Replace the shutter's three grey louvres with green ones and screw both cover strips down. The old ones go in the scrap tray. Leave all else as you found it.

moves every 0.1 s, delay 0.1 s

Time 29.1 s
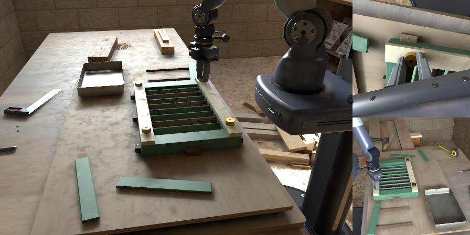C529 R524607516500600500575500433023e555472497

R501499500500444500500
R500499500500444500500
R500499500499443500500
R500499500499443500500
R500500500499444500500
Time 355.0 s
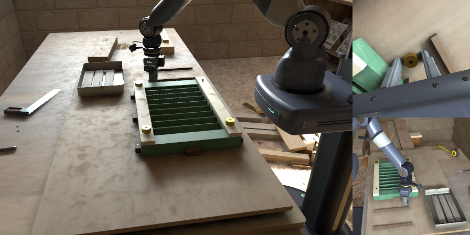C529 R477620532500600500513500599032e528498506

hold
hold
hold
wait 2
R501485499500494500500
R501470499500485500500
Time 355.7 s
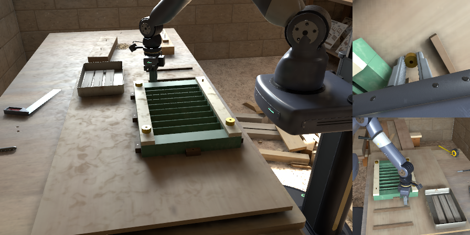C529 R478618532500600500509500600023e529497506

R503458499500468500500
R508454497500453500500
R520464492499447500500
R534478487499445500500
R544491483500446500500
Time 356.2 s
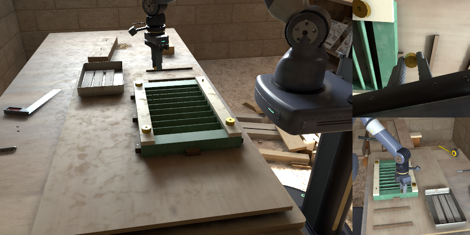C529 R486599529500600500434500575023e540483500

R551497481500445500500
R553499480500445500500
R553499479500445500500
R553500479500445499500
R551502480500446499500
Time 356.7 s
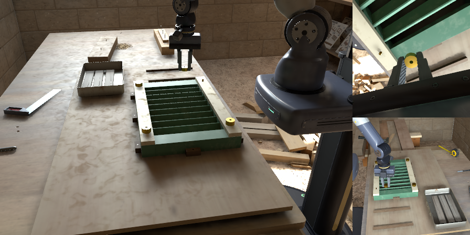C529 R513599518500600500401500483023e555471494

R541506484499452500500
R529510489499461500500
R515508495500476499500
R505504498500490499500
R500501500500497500500
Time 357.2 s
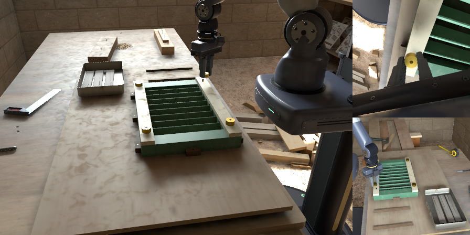C529 R527602513500600500428500431023e559469493

R500500500
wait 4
R500500500
R499500500
hold
hold
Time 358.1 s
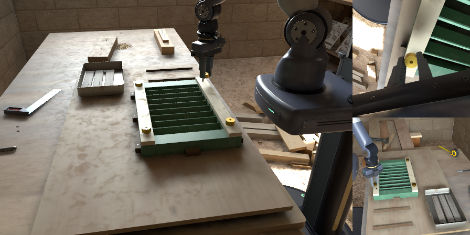C529 R526603513500600500428500431023e559469493

hold
R497503504
R495507508
R496508507
R498506503
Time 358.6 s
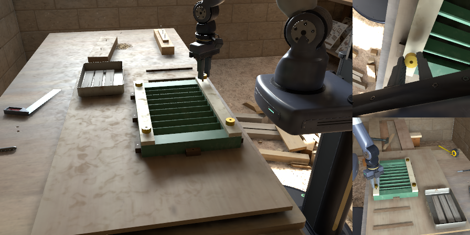C529 R525605515500600500428500431023e556471496

R500505500
R501505499
R501503500
hold
hold
R500501500500523500500
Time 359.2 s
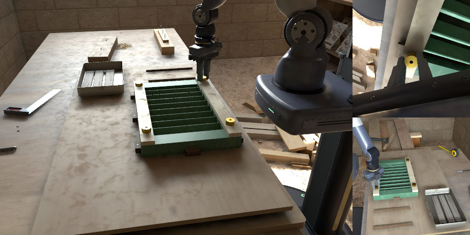C529 R525607515500600500428500431023e555472497

R500501500500546500500
R500501500500555500500
R500501500500557500500
R501501500500557500500
R501501500500557500500
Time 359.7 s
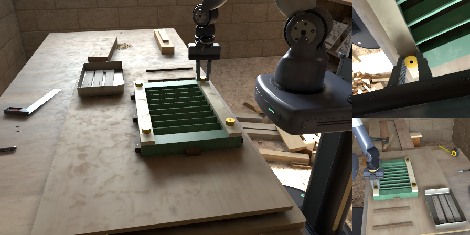C529 R524607515499600500402499518023e555472497

R501501500500557499500
R501501500500557499500
R501501500500557499500
R501501500500557499500
R501501500500557499500
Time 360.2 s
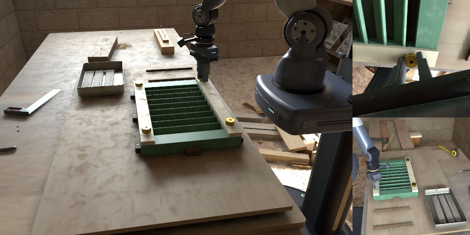C529 R524607516499600500467500594023e555472497

R501501500500557499500
R501501500500556499500
R501501500500557499500
R501501500500557499500
R501501499500557499500
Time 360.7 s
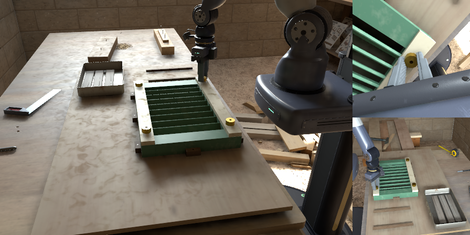C529 R524607516500600500565500576023e555472497

R501501499500556500500
R501501499500557500500
R501501499500557499500
R501501499500557499500
R501501499500557500500
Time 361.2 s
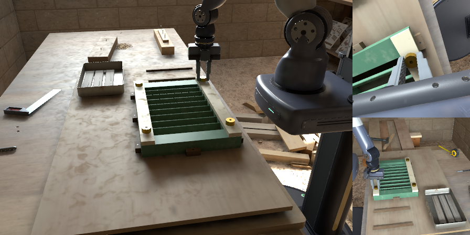C529 R524607516500600500598500482023e555472497

R500501499500556500500
R500501499500557499500
R500501499500557500500
R500501499500557500500
R500501499500557500500
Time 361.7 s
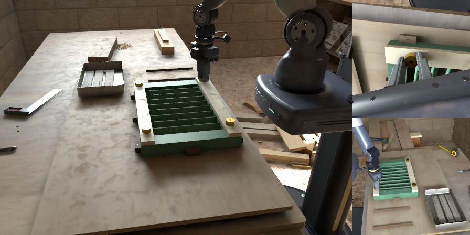C529 R525607516500600500544500410023e555472497

R500501499500557500500
R500501500500553500500
R500501500500534500500
R500501500500512500500
hold
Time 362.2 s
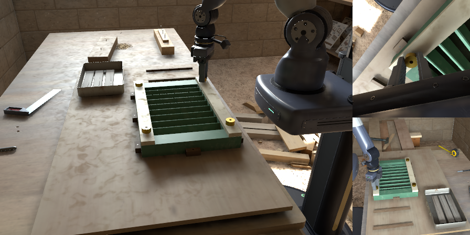C529 R525607516500600500464500407023e555472497

hold
R500501500500500500510
hold
hold
hold
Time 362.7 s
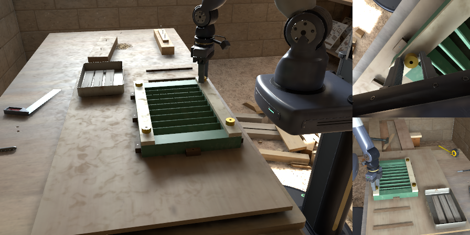C529 R524607516500600500464500407033e554472497

R500500500500497500500
R500500500500477500500
R500500500500456500500
R501499500500446500500
R501499500500444500500
